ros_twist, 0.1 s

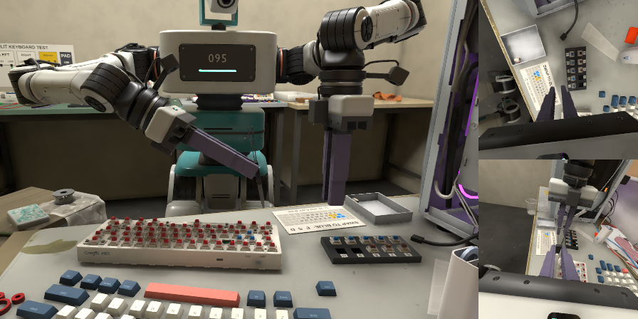R 524 72 113, 3 87 -49, 100 2 9, 14. L 536 213 70, 5 1 -100, 100 8 5, 16. Base. Camera 1025 47 270, -96 2 -27, 1 100 1

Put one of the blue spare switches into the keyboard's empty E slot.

right_twist: {linear: {x: 0.121, y: -0.213, z: 0.013}, angular: {x: -0.31, y: 0.01, z: -0.16}}
right_gripper: {position: 0.000}
left_twist: {linear: {x: 0.133, y: -0.011, z: -0.041}, angular: {x: -0.03, y: 0.14, z: -0.12}}
left_gripper: {position: 0.009}
cmd_vel: {linear: {x: 0.000, y: 0.000}, angular: {z: 0.00}}
